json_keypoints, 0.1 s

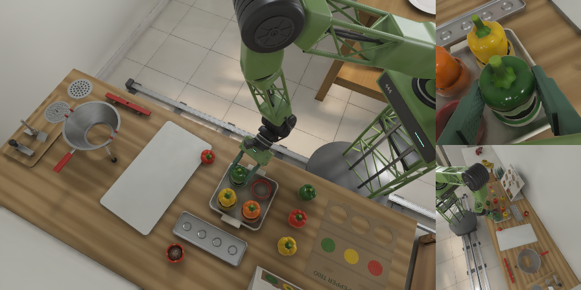R 748 65 60, 69 47 -56, 56 -83 0, 57. Base. Camera 908 403 1055, -11 -43 -90, -97 24 1
{"arm": {"points": [665.7, 9.0, 126.8, 726.3, 96.6, 59.6, 769.5, 33.4, 59.8]}, "base": [0.0, 0.0, 0.000]}

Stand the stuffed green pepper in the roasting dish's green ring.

{"arm": {"points": [665.7, 9.0, 115.7, 727.0, 95.6, 48.6, 768.8, 34.4, 48.8]}, "base": [0.1, 0.0, 0.000]}
